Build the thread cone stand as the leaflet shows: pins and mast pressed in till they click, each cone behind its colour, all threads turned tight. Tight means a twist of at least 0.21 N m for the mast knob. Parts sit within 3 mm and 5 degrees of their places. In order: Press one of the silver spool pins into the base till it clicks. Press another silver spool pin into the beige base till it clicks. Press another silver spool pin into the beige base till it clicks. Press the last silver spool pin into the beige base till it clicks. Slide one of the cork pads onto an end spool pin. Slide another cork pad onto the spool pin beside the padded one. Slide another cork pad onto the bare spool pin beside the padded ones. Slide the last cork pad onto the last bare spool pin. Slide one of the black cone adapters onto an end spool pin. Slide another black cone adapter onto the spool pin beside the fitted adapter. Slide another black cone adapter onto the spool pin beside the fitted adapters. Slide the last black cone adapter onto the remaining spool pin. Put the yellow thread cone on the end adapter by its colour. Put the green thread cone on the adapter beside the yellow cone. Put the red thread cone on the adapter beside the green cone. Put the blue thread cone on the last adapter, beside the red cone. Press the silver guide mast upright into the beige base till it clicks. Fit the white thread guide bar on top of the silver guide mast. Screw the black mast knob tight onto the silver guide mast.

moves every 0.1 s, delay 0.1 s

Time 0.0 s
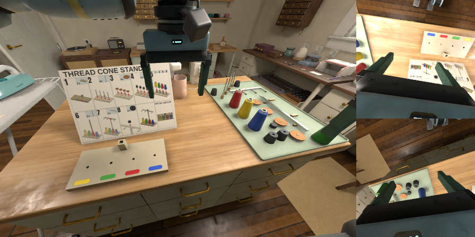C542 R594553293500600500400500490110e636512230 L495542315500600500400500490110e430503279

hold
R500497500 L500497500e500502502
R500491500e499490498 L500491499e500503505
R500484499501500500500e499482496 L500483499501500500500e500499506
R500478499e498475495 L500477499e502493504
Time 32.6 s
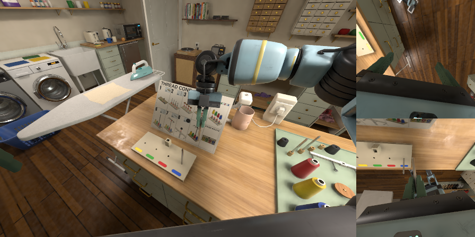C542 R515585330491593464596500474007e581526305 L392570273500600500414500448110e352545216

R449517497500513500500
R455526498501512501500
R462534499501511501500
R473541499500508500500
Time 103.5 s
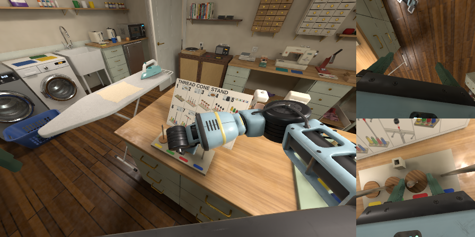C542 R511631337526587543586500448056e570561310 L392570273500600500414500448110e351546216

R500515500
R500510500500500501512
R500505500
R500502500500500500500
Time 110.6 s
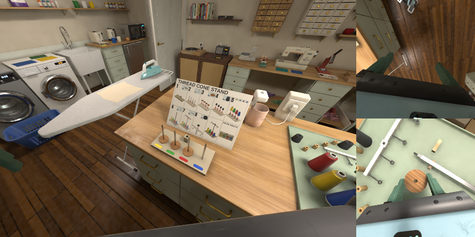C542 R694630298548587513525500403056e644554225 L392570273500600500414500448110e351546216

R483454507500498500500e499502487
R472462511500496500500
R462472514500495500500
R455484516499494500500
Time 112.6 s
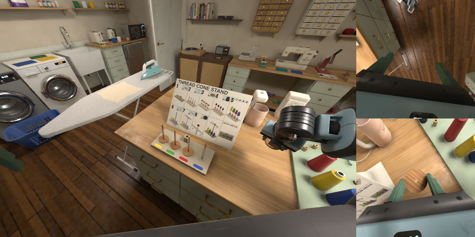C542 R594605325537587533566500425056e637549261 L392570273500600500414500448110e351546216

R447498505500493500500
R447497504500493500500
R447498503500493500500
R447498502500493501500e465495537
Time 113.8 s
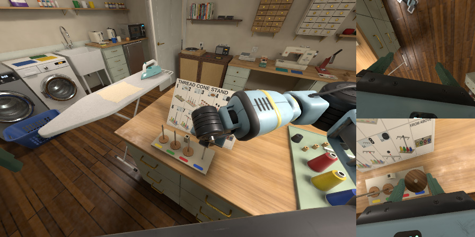C542 R530604328527587542585499447056e592545305 L392570273500600500414500448110e352546216

hold
hold
hold
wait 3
R499502498
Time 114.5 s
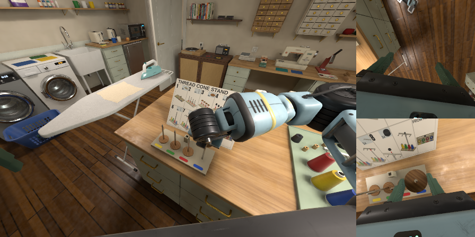C542 R528605328526587543585500448056e590546306 L392570273500600500414500448110e352546216

R498505496
R498510496
R499514498
R500519500
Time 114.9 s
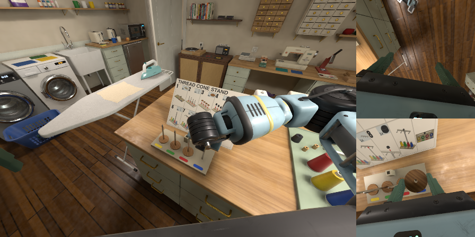C542 R528608327526587542585500448056e589548306 L392570273500600500414500448110e352546216

R500523500
R500530500
R500535500
R500536500e496518500
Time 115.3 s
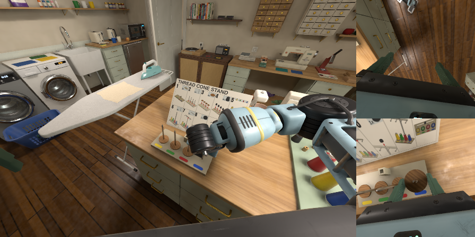C542 R528620327526587542585499448056e588554306 L392570273500600500414500448110e352546216

R499534500e496516500
R499528500e497514500
R500521500
R500514500
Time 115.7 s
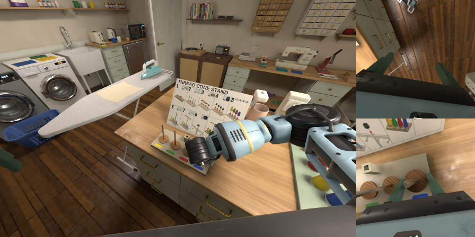C542 R528634327526587542585499448056e586561306 L392570273500600500414500448110e352546216

R500510499500500501512
hold
R500502500
R500500501
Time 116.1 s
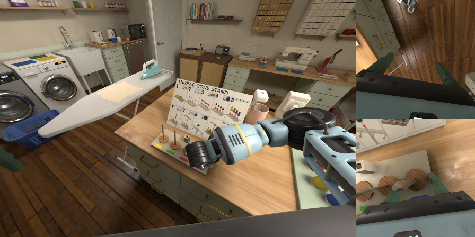C542 R528637327526587543585500448068e586564306 L392570273500600500414500448110e352546216

hold
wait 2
R500495500
R500488500
R500475500
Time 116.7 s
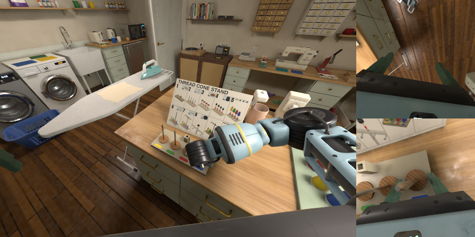C542 R528636327526587543585500448068e586564306 L392570273500600500414500448110e352546216

R501463500e505477501
R504453501500499499500
R509449503500497499500
R520453505500495500500
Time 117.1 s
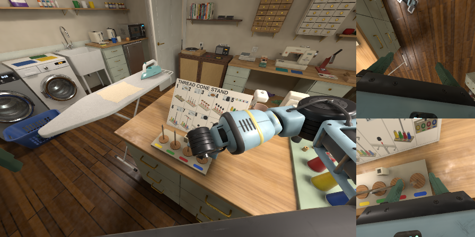C542 R529618327525587543586500449068e589555306 L392570273500600500414500448110e352546216

R530460507500492500500
R540473510500489500500e548481472
R548485511499487499500
R552494510499486499500
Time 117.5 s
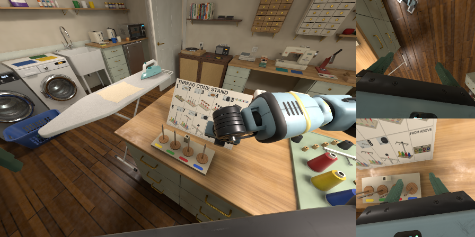C542 R543603331519587546592500462068e605545298 L392570273500600500414500448110e352546216

R552499508500486500500
R552500507500485500500
R552500504500484500500
R552500500500483500500
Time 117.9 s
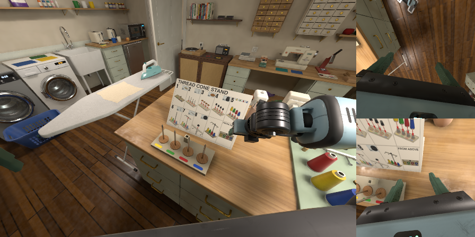C542 R566602334508587549599500484068e628546276 L392570273500600500414500448110e351546216

R552500497499482500500
R551500492499482500500
R550499486500482500490
R547499479500481500500
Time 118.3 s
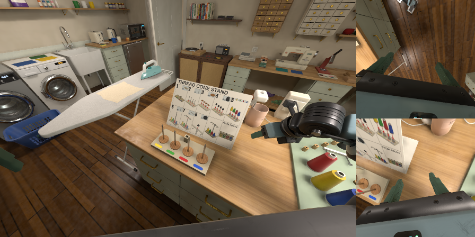C542 R589602331494587549599501510068e641550249 L392570273500600500414500448110e351546216

R543500473499480499500e506512444
R539500467499480499500e501515445
R535500462499481500500e497514446
R531498457500481501500e492511450
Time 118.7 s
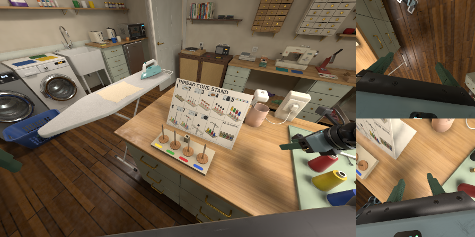C542 R608601318481587546592500538058e644555223 L392570273500600500414500448110e351546216

R528500453499482500500e490509452
R524500450499483500500e487510456
R521497450500483500500e485508458
R519502448499483500500e483509462
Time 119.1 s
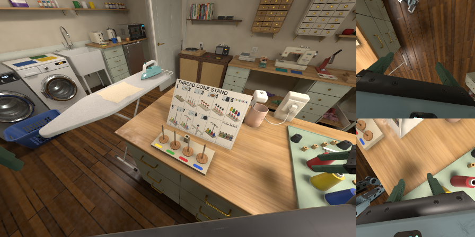C542 R620602298469586540579500561058e639560202 L392571274500600500414500448110e351546216

R517499448499484500500e481509462
R515502447499485500500e480507465
R513508448499486500500e480504469
R511521454499487500500e481506474
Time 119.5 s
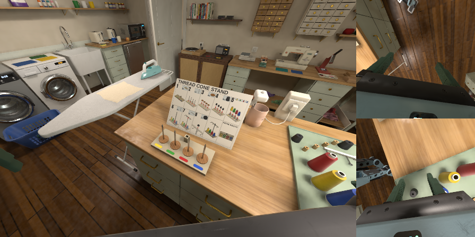C542 R627602274461586532563500577058e631563184 L392570273500600500414500448110e352546216

R510534462499489500500e484508481
R507542475499493500500
R503544486499496500500e497496495
R501537493e503487500
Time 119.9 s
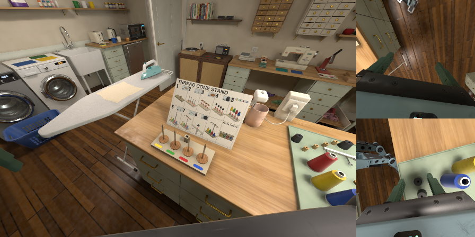C542 R630618260457586526552500585058e623567175 L392570273500600500414500448110e351546216

R501525497e504487501
R500512500e504492503
R500504500
hold
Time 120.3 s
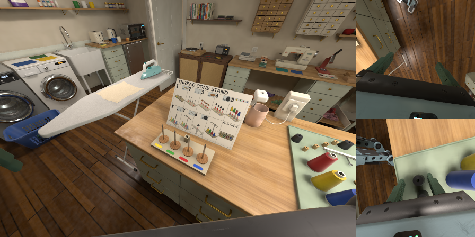C542 R631627259457587525551500586058e625562176 L392570273500600500414500448110e352546216

hold
hold
R501508502501500500500e504496505
R502518504e507493508
R501522503e506497507
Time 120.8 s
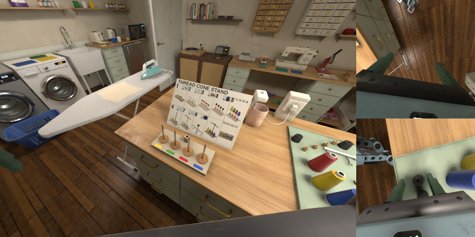C542 R631629259457587526552500586058e625561176 L392570273500600500414500448110e352546216

R500521501500500500460e504504506
R500514499500500500460
R500506500500500500460
R501501500500500500463
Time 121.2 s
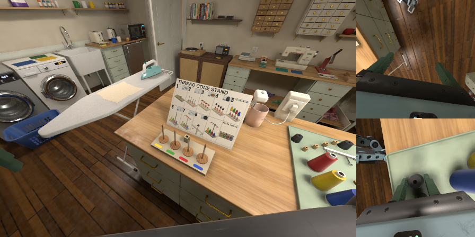C542 R631637260457587526551500586037e627562179 L392570273500600500414500448110e351546216

hold
R500501500
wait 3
R500499500
R499496502
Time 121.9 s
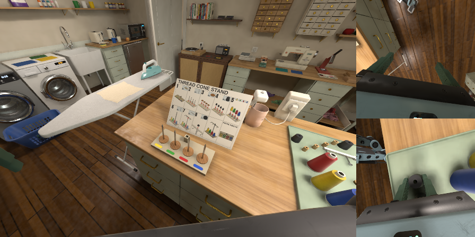C542 R631637260457587526551500586035e627562179 L392570273500600500414500448110e352546216

R494491510500502500500
R487486520500505500500
R479486531500508499500e507498510
R474488539500511499500e510500516
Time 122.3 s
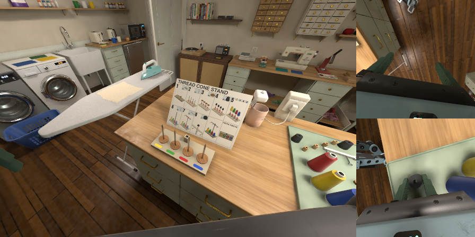C542 R627633266459587528556500583035e628560180 L392570273500600500414500448110e352546216

R471490543501512500500e513499521
R470490544501512500500e515499527
R470490543501512500500
R469491543501512500500
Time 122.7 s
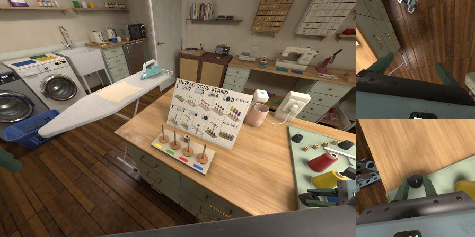C542 R614628285464587535570500572035e634559190 L392570273500600500414500448110e351545216

R469490542501513500500e515497542
R468490541500513500500e514498544
R467490540500513500500e512498549
R466490539501513500500e509496553
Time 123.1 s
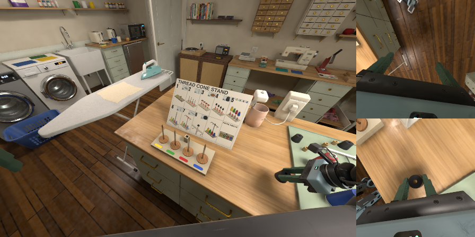C542 R600624303471587541582500558035e641558208 L392570273500600500414500448110e352545216

R465489538501513500500e504492558
R463490536500513500500
R462489535501513500500
R461489533501513500500
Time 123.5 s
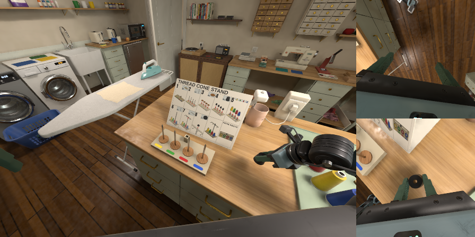C542 R584619320479587546591500541035e644554234 L392570273500600500414500448110e351546216

R460490531500514500500
R459490530500514500500e474483567
R457490527501513500500e470483562
R456489525501513500500
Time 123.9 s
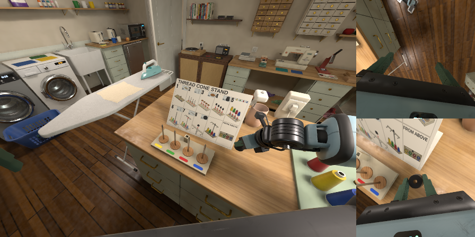C542 R566614334489586549597500523035e636548263 L392570273500600500414500448110e351546216

R455490523500513500500
R453489521500513501500
R453490518500513500500e450490545
R452490517501512500500e447489540
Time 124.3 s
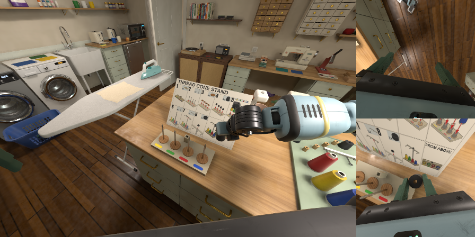C542 R546610343499587550600500503035e618543287 L392570273500600500414500448110e352546216

R451489515501512500500
R451490513500512500500
R451489512500512500500
R451491511501512500500e442496519
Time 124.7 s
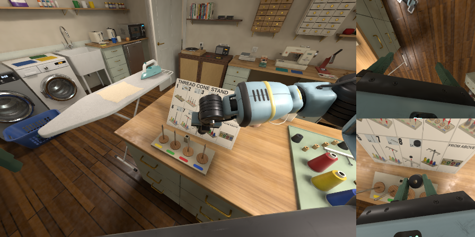C542 R524605350508587549599500484035e595539303 L392570273500600500414500448110e352546216

R450491509501512500500e441496514
R449489508501511500500e441498510
R450491507500511500500e441501506
R450491507500512500500e439503501
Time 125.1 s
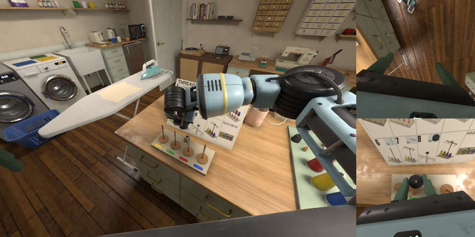C542 R502601354517586547594500466035e568538310 L392570273500600499414499448110e352545216

R452491506501511500500e441503496
R455494505501510500500e445504491
R466500503500507501500
R479504502501504501500
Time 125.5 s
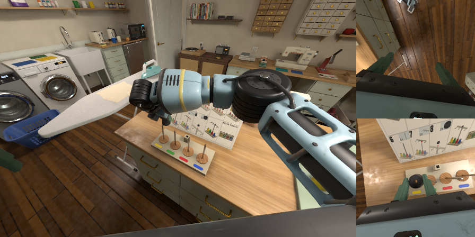C542 R481598357525587544587500451035e542540308 L392570273500600500414500448110e352546216

R491505502501502500500
hold
hold
hold
hold
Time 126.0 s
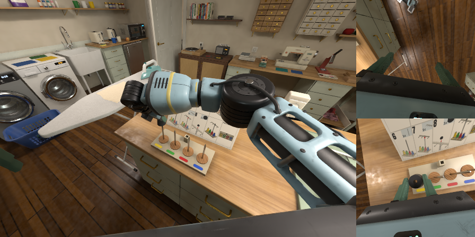C542 R477599357526586544586500449035e534542307 L392570273500600500414500448110e352546216

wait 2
R502503499500500502500
R503507498500500503500
R502511498499500502500
R501515500
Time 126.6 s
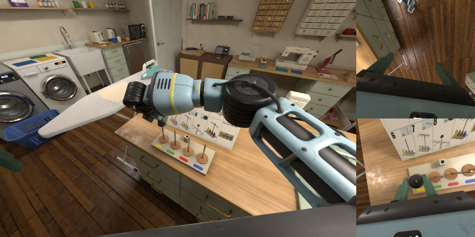C542 R478601357524587544586502449035e537542307 L392570273500600500414500448110e352546216

R499523501
R498531500
R499539500
R500544501
